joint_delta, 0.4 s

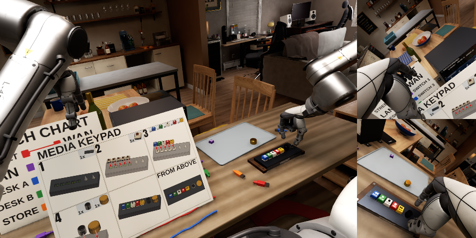R joints 133 72 -124 134 -108 53 -88, 474 -189 80, 0 0 -100, 100 3 0, 21, tips 15 27 134, 16 80 136, 7 48 81, -11 43 71. L joints 62 90 -13 111 92 -100 38, 534 453 333, 0 0 -100, -100 0 0, 104, tips 9 10 133, 25 -112 135, 7 -113 135, -11 -113 131. Torso joints 539. Base. Camera -8 359 516, 86 -26 -43, -34 -93 -13

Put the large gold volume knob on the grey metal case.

R443373520325548505525498t500500500i500495499m500500500r500501499 L495502502503501503501500 T502 B500500500
